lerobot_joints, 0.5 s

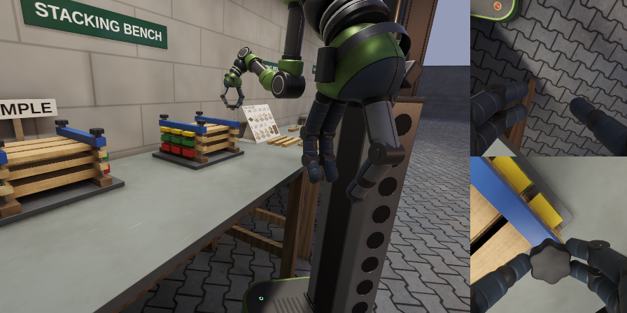R joints 72 -5 122 39 -104 114, 245 -531 258, -2 -3 -100, -99 -14 3, 30, tips 0 -24 145, 12 23 146, -12 24 147. L joints 40 -11 128 -32 -91 -133, 296 476 259, 0 0 -100, -9 100 0, 37, tips 0 28 145, 12 -26 146, -12 -27 147. Torso joints 816. Base. Camera 460 709 354, -18 -94 -28, -98 18 4
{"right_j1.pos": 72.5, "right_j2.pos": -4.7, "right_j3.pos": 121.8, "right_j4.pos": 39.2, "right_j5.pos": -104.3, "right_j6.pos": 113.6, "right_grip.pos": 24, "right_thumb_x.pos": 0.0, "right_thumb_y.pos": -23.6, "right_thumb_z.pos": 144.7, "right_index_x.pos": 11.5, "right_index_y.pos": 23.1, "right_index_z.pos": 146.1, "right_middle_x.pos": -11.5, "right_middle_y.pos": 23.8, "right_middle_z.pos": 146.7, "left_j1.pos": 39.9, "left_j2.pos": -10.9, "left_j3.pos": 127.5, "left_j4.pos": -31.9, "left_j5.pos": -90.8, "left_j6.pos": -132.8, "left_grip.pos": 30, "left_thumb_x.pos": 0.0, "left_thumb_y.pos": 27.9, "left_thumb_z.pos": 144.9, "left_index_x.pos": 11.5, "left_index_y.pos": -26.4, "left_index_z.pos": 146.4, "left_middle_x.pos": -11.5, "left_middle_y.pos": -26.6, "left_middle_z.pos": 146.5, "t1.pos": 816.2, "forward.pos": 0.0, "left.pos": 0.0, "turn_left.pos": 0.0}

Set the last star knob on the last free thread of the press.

{"right_j1.pos": 72.9, "right_j2.pos": -6.7, "right_j3.pos": 125.2, "right_j4.pos": 41.7, "right_j5.pos": -110.7, "right_j6.pos": 109.2, "right_grip.pos": 12, "right_thumb_x.pos": 0.0, "right_thumb_y.pos": -10.6, "right_thumb_z.pos": 140.7, "right_index_x.pos": 11.5, "right_index_y.pos": 12.1, "right_index_z.pos": 143.1, "right_middle_x.pos": -11.5, "right_middle_y.pos": 9.8, "right_middle_z.pos": 142.7, "left_j1.pos": 39.9, "left_j2.pos": -10.9, "left_j3.pos": 127.5, "left_j4.pos": -31.8, "left_j5.pos": -90.9, "left_j6.pos": -132.9, "left_grip.pos": 30, "left_thumb_x.pos": 0.0, "left_thumb_y.pos": 28.0, "left_thumb_z.pos": 144.9, "left_index_x.pos": 11.5, "left_index_y.pos": -25.9, "left_index_z.pos": 146.4, "left_middle_x.pos": -11.5, "left_middle_y.pos": -26.1, "left_middle_z.pos": 146.4, "t1.pos": 816.2, "forward.pos": 0.0, "left.pos": 0.0, "turn_left.pos": 0.0}
